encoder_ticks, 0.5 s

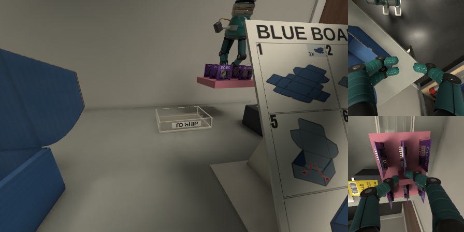R joints 82 121 -78 101 104 -76 34, 334 -600 1051, 15 -11 -98, 81 -55 19, 20, tips 0 -22 145, 12 4 145, -12 25 146. L joints 97 82 -69 117 108 -93 -31, 391 253 1063, 0 -1 -100, 0 100 -1, 27, tips 0 23 129, 12 -22 130, -12 -20 130. Torso joints 476. Base. Head -51 22. Camera 165 -72 1067, 58 -73 -37, -78 -62 0
2986,3429,1155,3201,3228,1185,2432,20,0,-22,145,12,4,145,-12,25,146,3154,2976,1264,3385,3273,994,1695,27,0,23,129,12,-22,130,-12,-20,130,476,0,0,2048,1462,2297

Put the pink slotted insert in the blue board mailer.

3043,3351,1282,3326,3218,1046,2667,5,0,-1,136,12,-8,139,-12,4,139,3160,2975,1252,3381,3274,996,1692,29,0,23,129,12,-22,131,-12,-22,130,478,0,0,2048,1462,2297
